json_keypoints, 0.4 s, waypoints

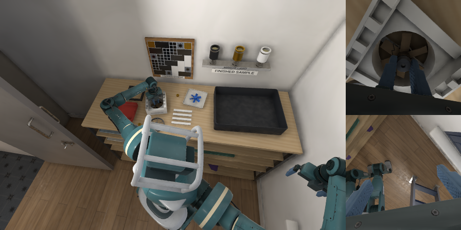R 362 -442 283, 0 0 -100, 0 -100 0, 110. L 380 486 56, 0 1 -100, 95 -32 0, 22. Base. Camera -67 -175 1055, 37 41 -84, 66 -75 -7
{"right": {"points": [361.6, -441.5, 402.8, 361.7, -376.5, 282.8, 361.6, -506.5, 282.8]}, "left": {"points": [379.7, 485.7, 175.9, 399.6, 479.6, 55.8, 359.4, 493.3, 56.0]}, "base": [0.0, 0.0, 0.000]}

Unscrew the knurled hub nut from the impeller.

{"right": {"points": [361.4, -441.2, 402.2, 361.5, -376.3, 282.2, 361.4, -506.3, 282.3]}, "left": {"points": [380.1, 485.3, 174.8, 387.7, 492.7, 54.8, 371.9, 480.4, 54.7]}, "base": [-0.1, 0.2, 0.000]}
